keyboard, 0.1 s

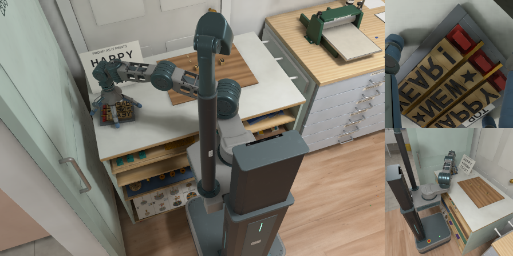R -432 1188 1063, 0 100 0, -17 0 99, 160, tips 0 -94 158, 119 0 143, 0 94 157, -117 0 144. Base. Camera 1206, -4 78 62, 100 5 0

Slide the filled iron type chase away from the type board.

> r1 index 1 0 -1 middle 0 -1 0
